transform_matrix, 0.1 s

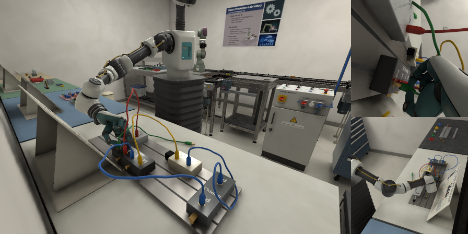R 477 -613 71, 79 -23 -57, 28 96 0, 1, tips 15 36 106, 18 57 110, 6 46 62, -10 43 56, -22 42 51. Base. Camera 1001 -724 385, -77 52 -38, 56 83 0
matrix: -0.546 0.281 0.789 0.477 0.159 0.960 -0.232 -0.613 -0.823 -0.001 -0.568 0.071; gripper: 0.001; thumb: 0.015 0.036 0.106; index: 0.018 0.057 0.110; middle: 0.006 0.046 0.062; ring: -0.010 0.043 0.056; little: -0.022 0.042 0.051
base: 0.000 0.000 0.000

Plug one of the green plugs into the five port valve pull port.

matrix: -0.548 0.280 0.788 0.472 0.161 0.960 -0.230 -0.612 -0.821 0.001 -0.571 0.067; gripper: 0.000; thumb: 0.021 0.055 0.094; index: 0.023 0.037 0.095; ring: -0.010 0.044 0.056
